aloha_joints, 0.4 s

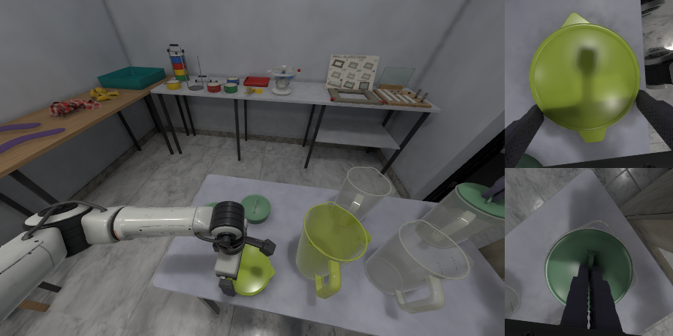R joints 110 71 -113 52 -83 90 35, 436 -652 986, 1 -2 -100, -82 -57 0, 4. L joints 60 24 -88 114 -120 92 -10, 320 50 795, 1 0 -100, -99 17 -1, 126. Torso joints 375. Base. Head 0 43. Camera 149 5 1350, 73 0 -68, 0 -100 0
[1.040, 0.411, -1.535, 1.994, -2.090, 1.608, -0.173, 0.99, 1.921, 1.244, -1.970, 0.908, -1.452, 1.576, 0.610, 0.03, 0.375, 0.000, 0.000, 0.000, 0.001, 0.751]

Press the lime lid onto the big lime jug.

[1.044, 0.410, -1.530, 1.995, -2.084, 1.613, -0.173, 0.91, 1.944, 1.244, -2.006, 0.907, -1.428, 1.579, 0.605, 0.23, 0.373, 0.000, 0.000, 0.001, 0.002, 0.750]
